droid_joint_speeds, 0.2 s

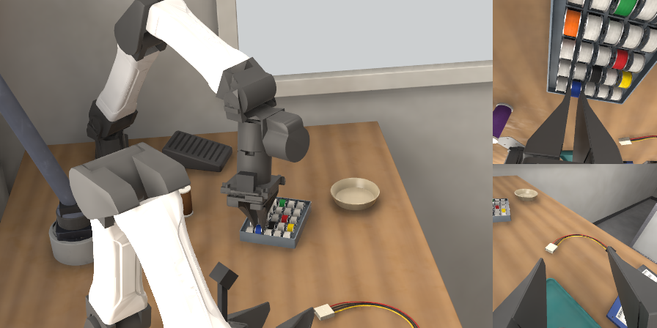R joints -63 15 133 70 17 30, 289 -380 127, 77 59 -23, 63 -69 35, 75. L joints 54 34 79 60 77 -62, 311 -42 35, -11 -23 -97, 89 -45 0, 11. Camera 144 -1192 859, 11 85 -52, 99 -16 -5

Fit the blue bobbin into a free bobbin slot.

[0.00, 0.00, 0.00, 0.00, 0.00, 0.00, 0.00, 0.00, 0.02, 0.07, -0.09, 0.00, 0.00, 0.90]
